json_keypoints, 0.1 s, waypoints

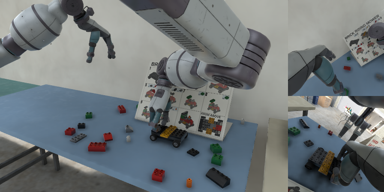R 586 -68 39, 0 0 -100, -100 -5 0, 17, tips 24 32 132, 26 86 133, 9 54 93. L 595 245 305, 0 0 -100, -100 0 0, 119, tips 21 14 152, 30 -130 154, 6 -130 154. Base. Camera -119 -468 447, 79 53 -31, 56 -83 -1
{"right": {"points": [585.3, -67.9, 158.9, 604.3, -67.3, 38.9, 567.1, -69.0, 38.8], "thumb": [23.9, 32.3, 131.7], "index": [25.5, 85.7, 133.0], "middle": [8.5, 54.2, 93.1]}, "left": {"points": [594.6, 245.5, 425.3, 525.1, 245.4, 305.3, 664.1, 245.5, 305.3], "thumb": [21.4, 13.5, 151.9], "index": [29.9, -129.6, 153.6], "middle": [5.8, -130.1, 154.5]}, "base": [0.0, 0.0, 0.000]}

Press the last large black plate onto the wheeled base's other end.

{"right": {"points": [585.7, -70.7, 145.7, 610.3, -69.9, 25.8, 562.3, -71.9, 25.6], "thumb": [24.9, 25.6, 137.2], "index": [23.6, 90.8, 140.8], "middle": [8.5, 54.2, 93.2]}, "left": {"points": [598.9, 245.1, 426.0, 529.4, 245.0, 306.0, 668.4, 245.1, 305.9], "thumb": [21.3, 13.5, 151.9]}, "base": [0.7, 0.4, 0.001]}
